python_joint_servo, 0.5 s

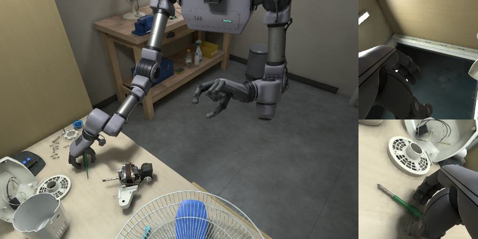R joints 29 4 48 -27 -52 52, 611 -384 21, -3 -3 -100, 74 -67 0, 40, tips 15 19 124, 23 74 125, 5 74 125, -11 40 66, -27 38 59. L joints 1 11 109 -87 49 71, 497 96 360, 82 -44 -37, 7 72 -69, 45, tips 15 -17 124, 23 -77 125, 5 -77 125, -11 -40 66, -27 -38 60. Torso joints 512. Base. Camera 1041 263 797, -69 -32 -65, -38 92 -4
right.servo_j([0.498, 0.076, 0.834, -0.468, -0.899, 0.915])
right.gripper.move(0.040)
right.move_thumb(0.015, 0.019, 0.124)
right.move_index(0.023, 0.074, 0.125)
right.move_middle(0.005, 0.074, 0.125)
right.move_ring(-0.011, 0.040, 0.066)
right.move_little(-0.027, 0.038, 0.059)
left.servo_j([0.013, 0.184, 1.908, -1.526, 0.851, 1.248])
left.gripper.move(0.045)
left.move_thumb(0.015, -0.017, 0.124)
left.move_index(0.023, -0.077, 0.125)
left.move_middle(0.005, -0.077, 0.125)
left.move_ring(-0.011, -0.040, 0.066)
left.move_little(-0.027, -0.038, 0.060)
torso.move(0.512)
base.move(0.000, 0.000, 0.000)

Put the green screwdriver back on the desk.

right.servo_j([0.434, 0.079, 1.151, -0.398, -1.131, 0.792])
right.gripper.move(0.041)
right.move_index(0.023, 0.075, 0.125)
right.move_ring(-0.012, 0.040, 0.066)
right.move_little(-0.027, 0.038, 0.058)
left.move_thumb(0.015, -0.016, 0.124)
left.move_little(-0.027, -0.038, 0.059)
